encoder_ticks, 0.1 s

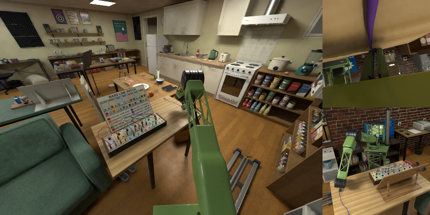R joints 2 59 77 -33 91 -27, 877 -161 808, -63 -52 -58, 63 -78 0, 9. Torso joints 554. Base. Head -2 35. Camera 28 192 1493, 82 -3 -57, -3 -100 0
2072,2723,2920,1675,3079,1740,9,554,0,0,2048,2027,2443

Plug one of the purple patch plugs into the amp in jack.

2072,2722,2920,1675,3079,1739,0,554,0,0,2048,2025,2443
